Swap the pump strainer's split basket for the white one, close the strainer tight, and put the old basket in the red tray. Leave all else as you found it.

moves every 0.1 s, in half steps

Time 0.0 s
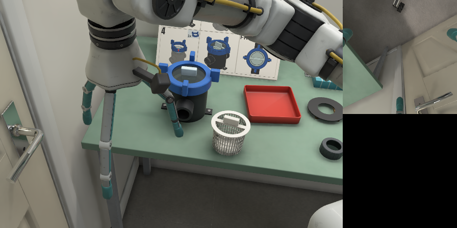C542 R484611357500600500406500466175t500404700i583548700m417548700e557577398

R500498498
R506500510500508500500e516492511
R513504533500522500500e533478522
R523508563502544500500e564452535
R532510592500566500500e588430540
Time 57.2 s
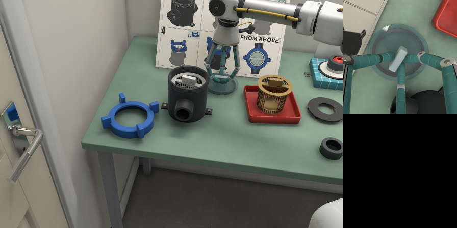C542 R545674489500600500483500401008t500485698i505506696m495506696e609595422

R500494496t500526490i483484491m516484491
R500492496t500523492i479484489m521484489
R500480496
R498462496
R498434496
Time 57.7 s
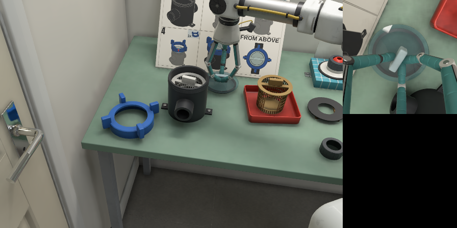C542 R545671489500600500483500401007t500485698i504507696m496507696e610594422

R498404496
R500384496e484444495
R500376496
R489382485
R473398469
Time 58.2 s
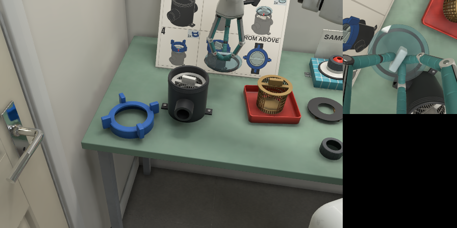C542 R544649489500600500483500401007t500485698i504506696m496507696e609583421

R454420448
R435442427e482470491
R424462414e478476493
R416476408e472482493
R416488406e472490493
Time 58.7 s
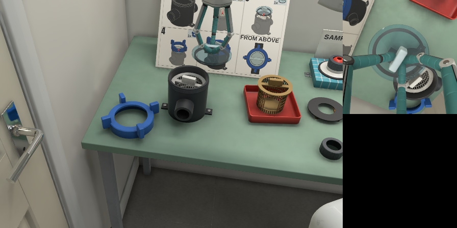C542 R531637475500600501483501401007t500485698i504506696m496507696e605576420

R416494406e468492493
R426498417
R441506433
R462508456
R481506477
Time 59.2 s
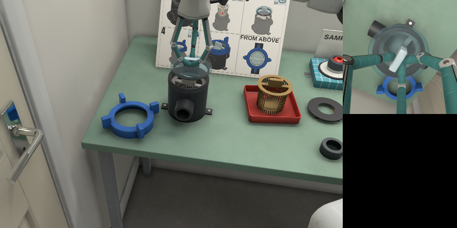C542 R517638459500600500483501401007t500485698i504507696m496507696e600575418

hold
hold
hold
R498508498502500498500
R498520500504500498500
R498528500
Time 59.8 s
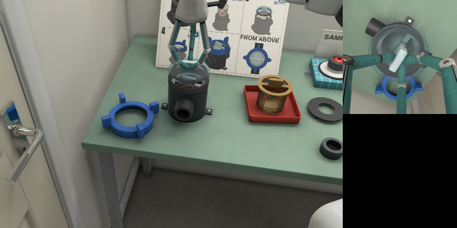C542 R516640458500600501483501401007t500485698i504506696m496507696e599575418

R498526498
R500520498502500498500
R498514496
hold
hold
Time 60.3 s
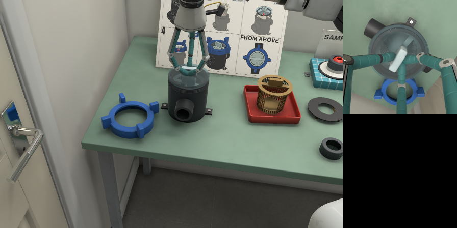C542 R516645459501600502483503401007t500485698i504507696m496507696e599578419

hold
Rt500518494i484488492m515487492
R500496498t500506498i495496498m505496498
R500494498t500499500i501500500m499500500
Rt500499500i501501500m499501500
R498494498t500499500i501501500m499501500
R498490496t500499500i502501500m498501500
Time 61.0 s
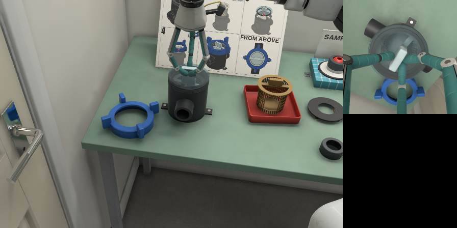C542 R516644459501600502483503401013t500483699i506508697m494508697e599578419

R498474496498500502500t500494500i507503500m492503500
R496456496496498504500t500487501i516506502m484506502
R484442493496496502500t500483500i520508502m480508502
R463442484498492500500t500482501i520509502m480509502e453474482
R429456473498486500500t500483500i518509501m482509501e423478472
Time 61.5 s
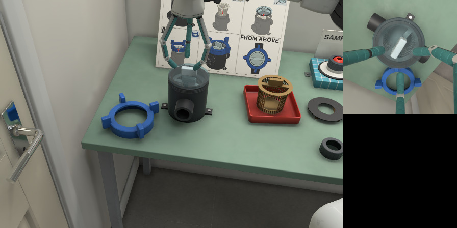C542 R512635457500600500486500401060t500461699i530518699m470518699e596574417

R404476464500482500500t500483501i517509501m483509501
R390496457500478500500t500483500i516509500m484509500
R386508457500476500500t500483500i515509500m484509500
R386518457502474500500t500483500i515508500m484509500
R390532457502474500500t500483500i515508500m485508500
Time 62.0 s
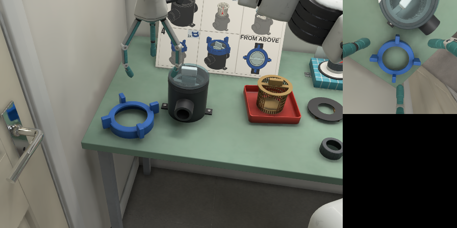C542 R489635449500600499503499400119t500432700i556532700m444533700e573575408

R402556461502476500500t500483500i515508500m485508500
R419580468502478500500t500491500e408548444
R447600480502482500500e446556465
R472608489502486500500e476558489
R492596494e498550504
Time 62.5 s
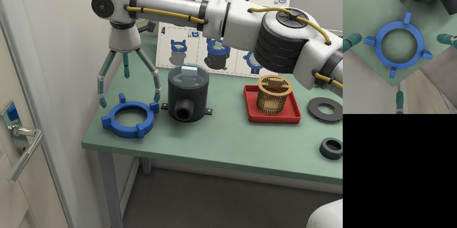C542 R475654444501600500518500402145t500420700i568539700m432539700e556585399

R500576496e504540506
R502544496e502526504
R502518496500500502500e498516502
hold
hold
